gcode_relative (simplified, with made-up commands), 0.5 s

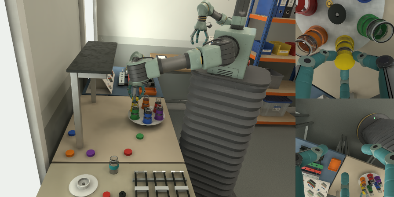R 294 -429 1222, 0 0 -100, -40 92 0, 73, tips 0 -44 146, 39 22 146, -38 22 146. L 488 144 950, 1 0 -100, -32 95 0, 32, tips 0 24 146, 21 -12 146, -20 -12 146. Base. Camera -57 1203 1539, 36 -82 -44, -90 -43 7

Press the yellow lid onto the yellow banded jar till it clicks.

T1 G91 G1 X0.0 Y0.0 Z0.0 A0.0 B0.0 C0.0 S73.1
T2 G91 G1 X-0.2 Y-0.9 Z6.3 A0.0 B0.0 C0.0 S38.2
T2 M100 (thumb) 0.0 24.3 9.9
T2 M100 (index) 29.4 -17.0 15.5
T2 M100 (middle) -28.1 -15.8 14.7
